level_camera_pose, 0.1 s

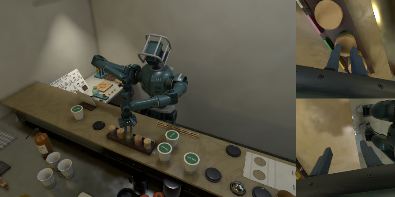R -176 952 1281, 0 100 0, 45 0 89, 60. L -150 949 952, 1 100 0, -92 1 -39, 22. Base. Camera 1063, -1 58 81, 100 2 0
R456738570500600500545500589060 L463737488501600500408501461022 B500500500

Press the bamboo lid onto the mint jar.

L463738488501600500408501461022
